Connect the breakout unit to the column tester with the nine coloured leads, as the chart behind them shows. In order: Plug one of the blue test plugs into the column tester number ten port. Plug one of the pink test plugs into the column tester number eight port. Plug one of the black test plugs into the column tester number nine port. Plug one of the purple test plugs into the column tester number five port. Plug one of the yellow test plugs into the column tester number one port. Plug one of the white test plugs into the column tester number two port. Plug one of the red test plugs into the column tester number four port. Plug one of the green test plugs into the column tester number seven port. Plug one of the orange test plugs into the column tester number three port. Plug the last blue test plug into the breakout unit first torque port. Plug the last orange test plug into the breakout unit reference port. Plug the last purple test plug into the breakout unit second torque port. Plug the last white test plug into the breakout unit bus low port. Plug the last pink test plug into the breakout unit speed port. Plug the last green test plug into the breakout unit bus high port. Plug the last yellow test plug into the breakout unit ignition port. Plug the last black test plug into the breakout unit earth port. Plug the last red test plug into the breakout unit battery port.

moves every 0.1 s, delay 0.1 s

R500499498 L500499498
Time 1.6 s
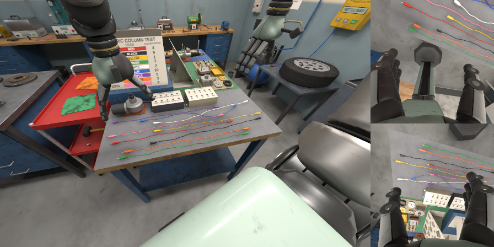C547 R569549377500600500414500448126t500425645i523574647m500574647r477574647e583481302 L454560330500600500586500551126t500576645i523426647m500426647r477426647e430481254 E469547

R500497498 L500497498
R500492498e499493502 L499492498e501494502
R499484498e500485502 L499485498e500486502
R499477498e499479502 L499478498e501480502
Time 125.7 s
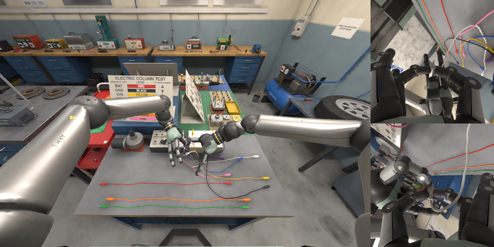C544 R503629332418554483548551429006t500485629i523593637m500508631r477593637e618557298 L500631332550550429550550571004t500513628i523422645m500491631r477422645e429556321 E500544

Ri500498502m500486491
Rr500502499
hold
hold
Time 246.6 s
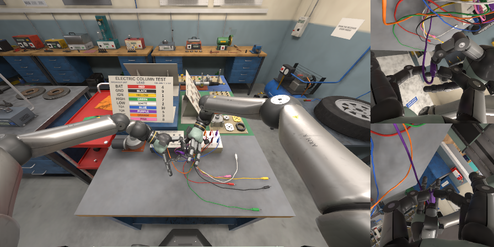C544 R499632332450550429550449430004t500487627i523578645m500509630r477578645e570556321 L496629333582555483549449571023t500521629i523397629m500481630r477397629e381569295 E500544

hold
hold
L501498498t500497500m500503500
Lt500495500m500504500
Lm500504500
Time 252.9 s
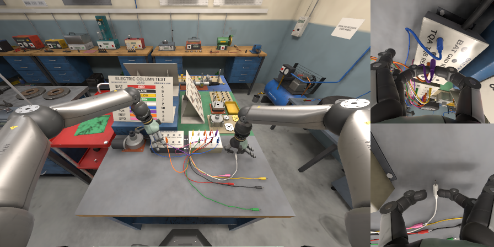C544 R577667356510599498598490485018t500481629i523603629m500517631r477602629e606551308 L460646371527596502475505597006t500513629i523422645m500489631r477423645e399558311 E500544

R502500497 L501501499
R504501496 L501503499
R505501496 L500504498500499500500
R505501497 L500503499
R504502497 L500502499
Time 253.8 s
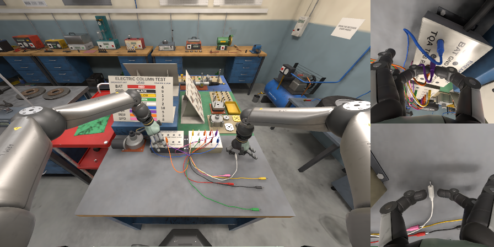C544 R580669355510599498598490485018t500481629i523603629m500517631r477602629e607552307 L461649371527596502474505596006t500513629i523422645m500489631r477423645e400559311 E500544

R500505498 L500501499
R500505499 L500502499
R500505499 L500503499
R499504499 L500504499
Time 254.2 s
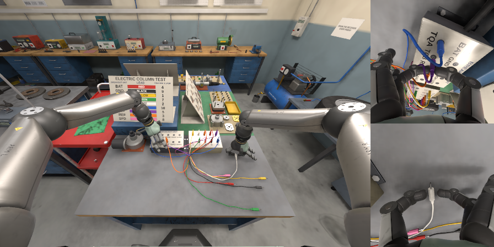C544 R580672355511599498598489485018t500481629i523603629m500517631r477602629e606554308 L461650371527596502474505596006t500513629i523422645m500489631r477423645e400560312 E500544

R499502499 L499506499
L499507499
L500507499
Rt500500501 L500509498
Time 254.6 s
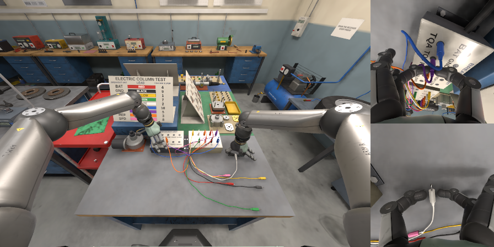C544 R580673355511599498598489485018t500482628i523603629m500517631r477602629e606555309 L461651372527596502474505596006t500513628i523422645m500489631r477423645e400560312 E500544

L499510498
R500500500 L499511498
L499500500500500500500
L500496500
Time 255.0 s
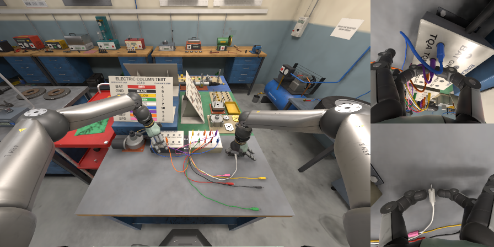C544 R580673356511599498598489485017t500482629i523603629m500517631r477602629e606555309 L461653372527596502474505596006t500512628i523422645m500489630r477423645e401562312 E500544

R500499499t500499501 L500497500500500500500
hold
hold
Rt500498501
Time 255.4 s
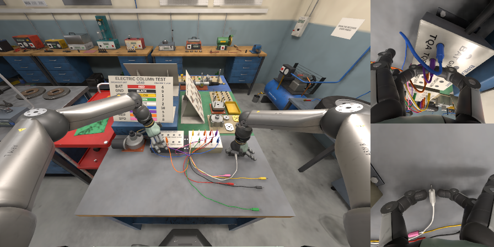C544 R580673355511599498598489485017t500482629i523603629m500517631r477602629e606554308 L461652371527596502474506596006t500512628i523422645m500489631r477423645e401561312 E500544

L500498499
L500502498m500529477
L500507498
L500510498
L500512498
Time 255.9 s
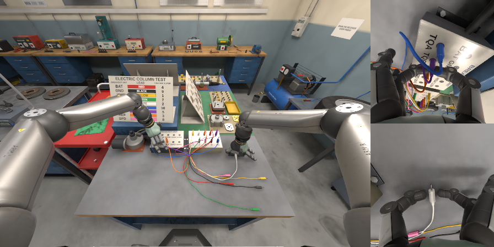C544 R580673355511599498598489485018t500481629i523603629m500517631r477602629e606555309 L461653372527596502474505596006t500512628i523422645m500488631r477423645e400561312 E500544

Rt500501500 L500507499
L499501499
L500499499
hold
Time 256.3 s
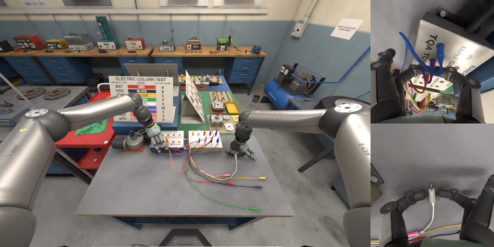C544 R580673356511599498598489485018t500481629i523603629m500517631r477602629e606555309 L461653372527596502474505596006t500512628i523422645m500488630r477423645e401562312 E500544

hold
Rt500499500 L500499498
R500500499
hold
hold
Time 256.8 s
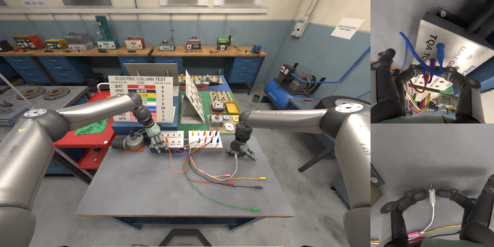C544 R580673355511599498598489485017t500482628i523603629m500517631r477602629e606554308 L461653371527596502474505596006t500512628i523422645m500489631r477423645e400561311 E500544

Rt500500501m500499500 Lm500529478
R500499499500501500500t500504501m500495500 L500500499500501500500t500487491i500495498m500524483r500495498
Rm500495500 Lt500497497i500485492m500509493r500486493
Rt500505500m500495500 Lt500507501i500481489m500495499r500480489
Rt500504500m500495500 L500499499t500509502i500483489m500492500
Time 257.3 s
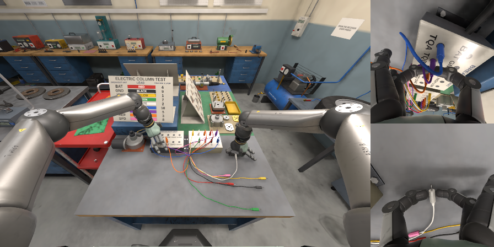C544 R580673355511599498598489485010t500485629i523603629m500513631r477602629e606555308 L461653371527596502475505597007t500513628i523413641m500489630r477414641e401561312 E500544

Rt500501500m500499500 L501497498t500509502i500488491m500491501r500487490
Rt500504496i500498501m500489493r500499501 L506496500t500505500i500493494m500492501
R500499499t500511492i500496504m500480485r500496503 L511495501t500502499
R500492499499501500500t500516488i500494505m500474479r500494505 L513486499501502499500t500500499m500498500
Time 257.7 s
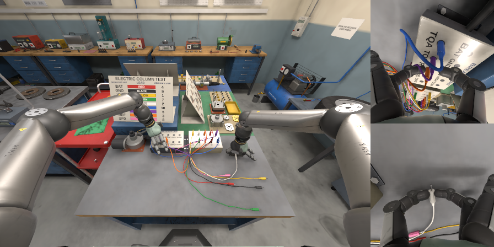C544 R580673355511599498598489485006t500486628i523601630m500510630r477602630e606554308 L463652372527596502475505597024t500521629i523399631m500479631r477400631e401561312 E500544

R500482499498502500500i500494505m500476481r500494505 L510476495502504498500m500502500r500497497
R498467498496505501500t500516489i500494505m500474480r500494505 L507464488503506496500
R495455497493508501500i500494505r500494505 L505456481504508493500r500497497
R485454495490510501500i500493505r500493505 L506461476505511491500
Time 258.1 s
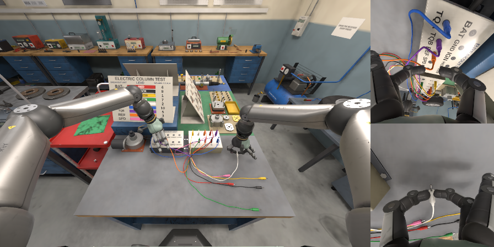C544 R579663355509599493597489480004t500487628i523595636m500509630r477595636e606551307 L467640369531595503481503598023t500521628i523399631m500480631r477400631e399557311 E500544

R474461493487512502500i500495503 L508471475506513490500
R466475491486513502500e465489518 L509481475506514490500
R460485490486514502500t500516489i500496502e459489519 L510485476507514489500
R458489488486514502500i500494503e457495518 L510487475507514489500
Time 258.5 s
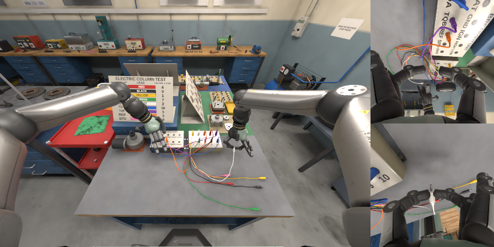C544 R568649352504596474593487465004t500487628i523589640m500509630r477586642e599544312 L471628359545589504501495600023t500521628i523399631m500481631r477400631e388555304 E500544

R458489487486514503500e459498515 L509487474507514489500
R459489487486514503500i500494503e460500513 L510486474507514489500
R461490487486513502500i500495503e463502511 L510487475506514489500
R459490487486514503500e465503509 L511486474506515489500
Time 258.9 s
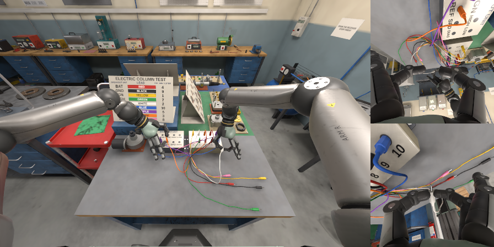C544 R550644347493589455584481449004t500487628i523582643m500509630r477586642e584542318 L476623348559580502519483597023t500521628i523399631m500481631r477400631e380557296 E500544

R460491487486514503500e470505507 L511487475506514489500
R460490487486514503500e472507505 L511487476507514489500
R461491487487513502500e475510504 L510488476507514490500
R460490487487513502500e480509504 L511486475507514489500
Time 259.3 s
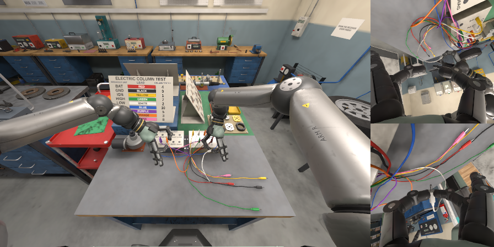C544 R531640342479577440573471438004t500487628i523579645m500509630r477586642e571542321 L481617338571570496535469588023t500521628i523399631m500481631r477400631e374559290 E500544

R460491486487514503500e488512501 L512487475506514489500
R461491486486514503500e492514502 L512489477506513490500
R462491486486514503500e496517501 L512492480506512491500
R462491486487513503500 L513503488505510492500
